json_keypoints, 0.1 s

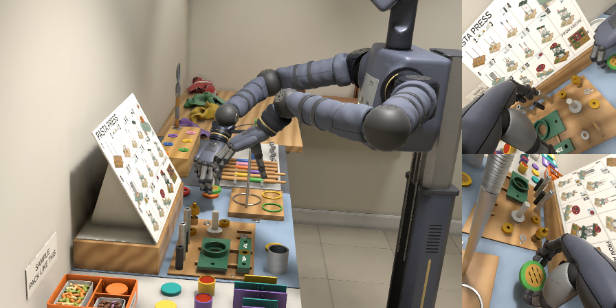R 553 -7 877, 1 1 -100, 49 87 2, 45, tips 15 12 124, 24 73 126, 6 72 125, -10 40 60, -21 40 54. L 493 213 1003, 0 0 -100, -99 13 0, 96, tips 15 12 123, 21 -106 124, 4 -106 125, -13 -107 122, -28 -104 102. Base. Camera 651 1634 1521, -9 -95 -31, -100 7 6
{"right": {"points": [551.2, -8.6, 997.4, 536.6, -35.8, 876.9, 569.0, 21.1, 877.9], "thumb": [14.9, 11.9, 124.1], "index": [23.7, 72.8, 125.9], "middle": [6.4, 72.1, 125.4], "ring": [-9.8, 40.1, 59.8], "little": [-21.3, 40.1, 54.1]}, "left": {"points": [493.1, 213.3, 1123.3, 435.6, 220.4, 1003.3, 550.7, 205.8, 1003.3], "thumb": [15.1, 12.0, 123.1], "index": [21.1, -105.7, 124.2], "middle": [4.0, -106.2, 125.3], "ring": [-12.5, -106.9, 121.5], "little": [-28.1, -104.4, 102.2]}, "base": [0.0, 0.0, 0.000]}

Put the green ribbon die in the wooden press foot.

{"right": {"points": [538.3, -16.0, 1047.3, 527.0, -36.7, 926.9, 552.9, 7.0, 927.7], "thumb": [15.8, 25.5, 122.5], "index": [22.8, 65.3, 124.7], "middle": [6.3, 66.3, 123.5], "ring": [-9.8, 41.1, 57.5], "little": [-21.2, 41.0, 52.7]}, "left": {"points": [493.2, 213.3, 1123.1, 435.7, 220.5, 1003.1, 550.8, 205.9, 1003.1]}}
